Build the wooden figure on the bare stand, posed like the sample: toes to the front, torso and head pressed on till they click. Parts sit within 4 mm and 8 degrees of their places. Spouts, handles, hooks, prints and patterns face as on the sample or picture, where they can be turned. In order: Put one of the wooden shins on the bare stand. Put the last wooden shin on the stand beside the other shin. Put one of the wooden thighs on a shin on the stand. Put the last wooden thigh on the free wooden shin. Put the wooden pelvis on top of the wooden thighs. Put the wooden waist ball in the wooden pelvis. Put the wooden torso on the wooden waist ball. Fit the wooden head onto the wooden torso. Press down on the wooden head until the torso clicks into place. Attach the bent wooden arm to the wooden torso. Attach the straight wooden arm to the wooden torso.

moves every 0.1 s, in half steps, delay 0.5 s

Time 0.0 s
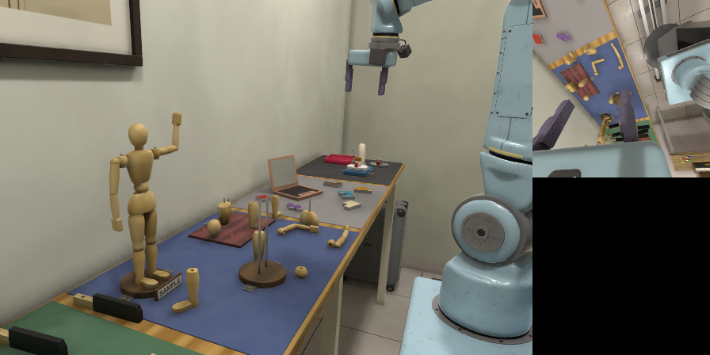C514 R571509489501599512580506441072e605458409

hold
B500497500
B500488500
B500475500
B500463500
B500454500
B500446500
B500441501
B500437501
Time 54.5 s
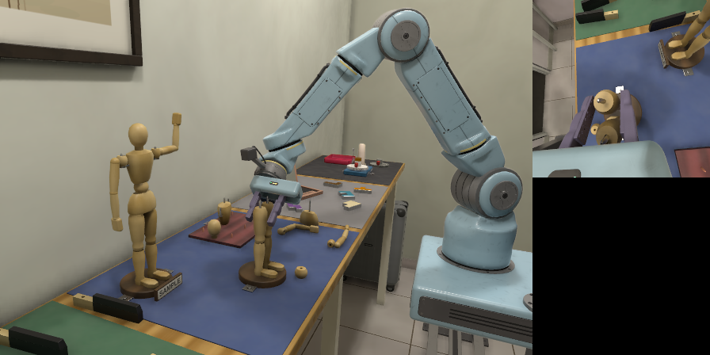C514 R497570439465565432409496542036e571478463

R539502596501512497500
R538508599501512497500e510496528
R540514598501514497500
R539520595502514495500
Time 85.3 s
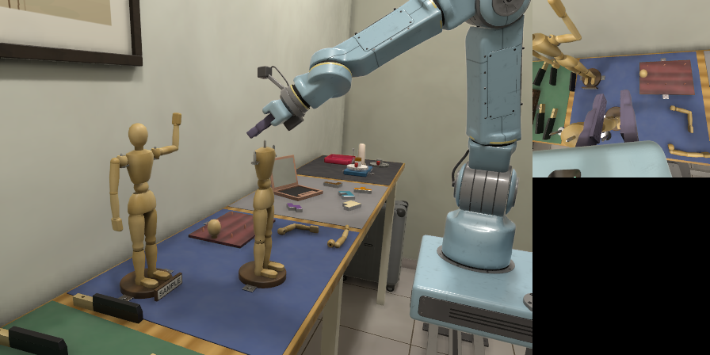C514 R496531466425563521526500596028e608463449

R474590547
R478598535
R484600529501498497500
R487602524
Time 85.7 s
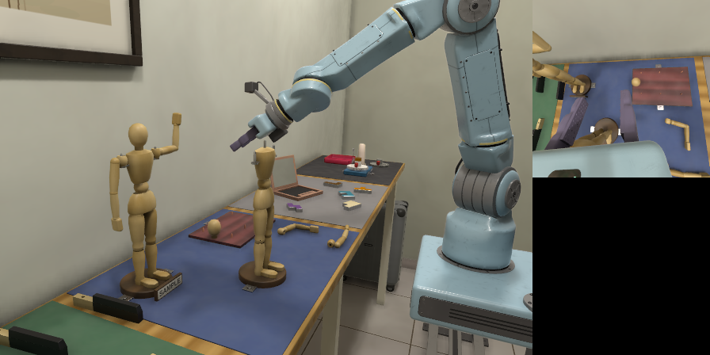C514 R488540478425563521526499597050e597465453

R490602520e425560486
R491600516
R493584515
R493562511
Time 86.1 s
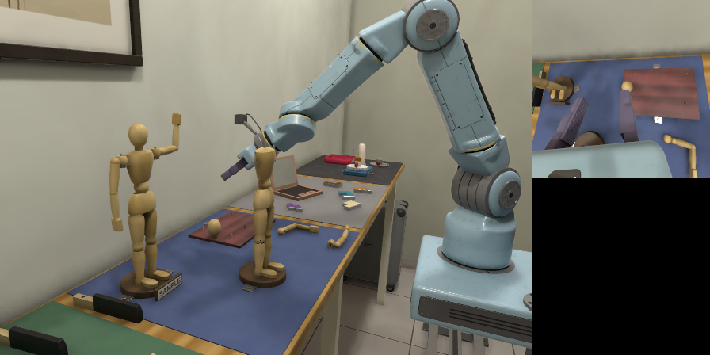C514 R483560488426564520525499597050e580473454

R496538506
R499522503
R501508502
hold
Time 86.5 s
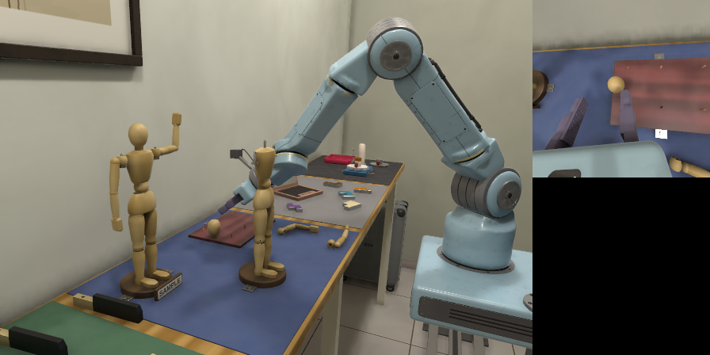C514 R481582492426565519524499597050e564486451

R500500500
hold
hold
R490508501
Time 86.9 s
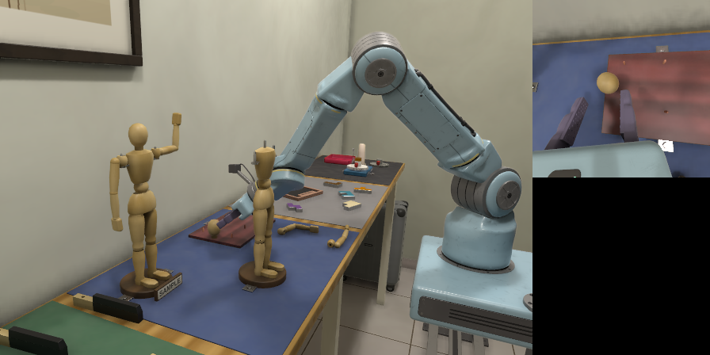C514 R480589493426564519524499597050e557493449

R476518504500498500500
R470526506
R470526506
R473520501
R479518501
R488510502
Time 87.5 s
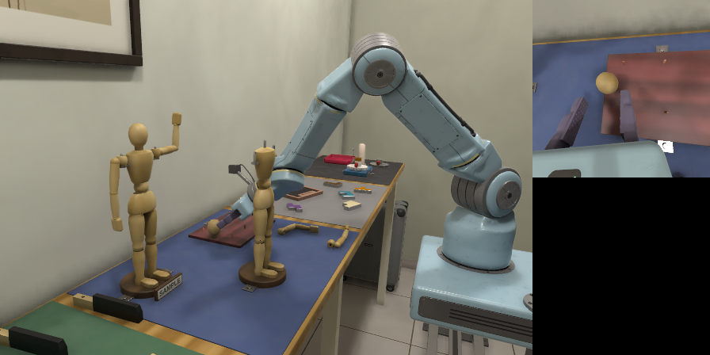C514 R480589493426564519524499597050e556494450

hold
hold
R500500500498500501460
R500500500498500501460
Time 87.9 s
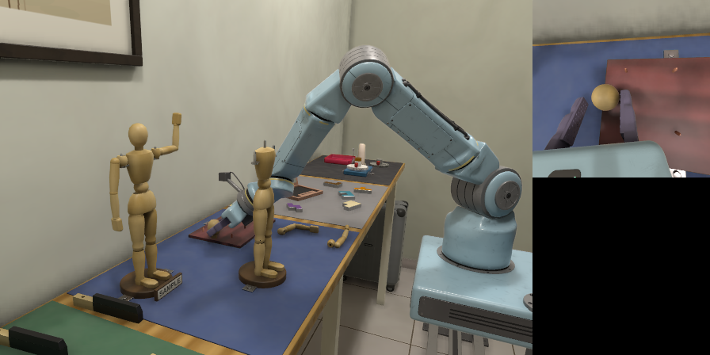C514 R472595494426564519523499597050e551500451

R500500500500500500460
R501500497500500500461
R500500500
hold
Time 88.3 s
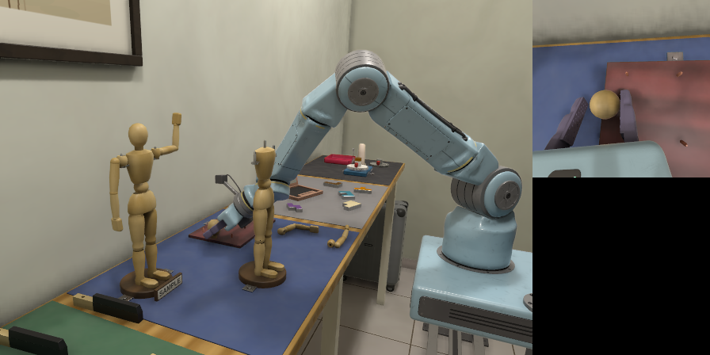C514 R471597494426564519523499597050e550501451

hold
R499484498
R501462497
R509438489500496500500
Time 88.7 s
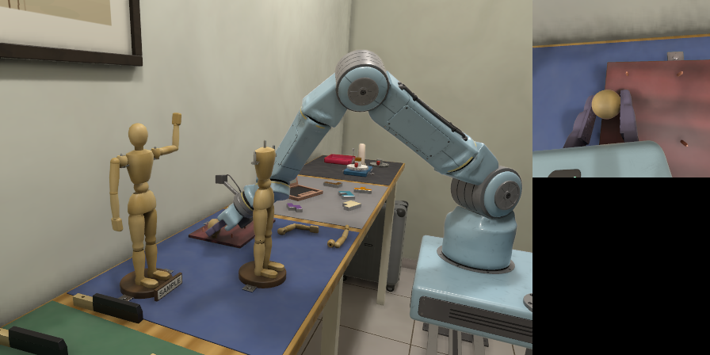C514 R471597494426564518524499597032e550501451

R517420477500490500500
R523406469500486500500
R526402466499484498500
R528400465499484498500
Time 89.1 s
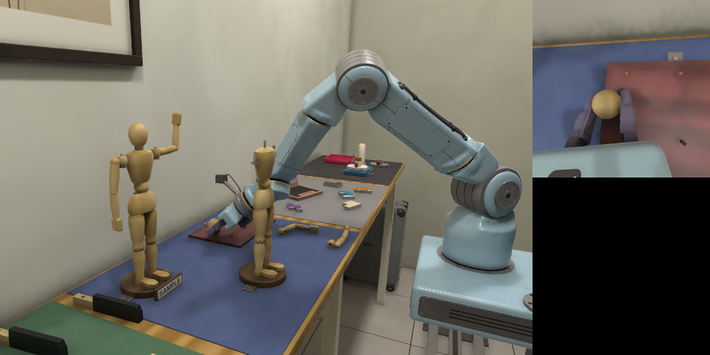C514 R471595494426564518524500597031e550500452

R528400465500486500500
R526408466500486500500
R523422469500488500500
R520434472500488500500
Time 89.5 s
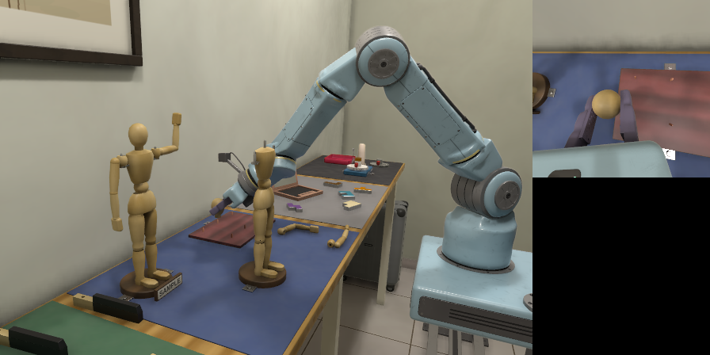C514 R474579490425564514517500598031e561487455

R517450475500490500500
R514466485500494500500
R510480486499496498500
R508480487499496498500
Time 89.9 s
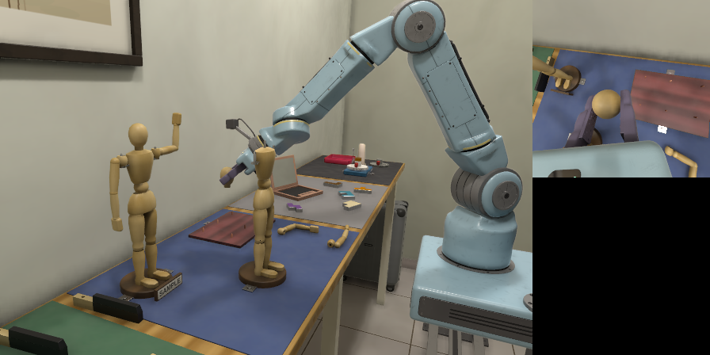C514 R479560483424565506508500600031e579472463

R509480489498496501500
R510480486498496501500e516496535
R509478484500494500500e517498538
R509478490e516498535
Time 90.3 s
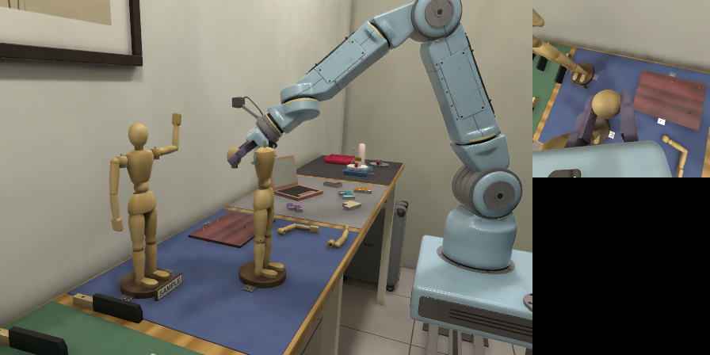C514 R484547477424565500499499600031e590467472

R514474480500494500500e522496526
R524464466500490500500e532492521
R536454456500488500500e541490520
R541452448500488500500
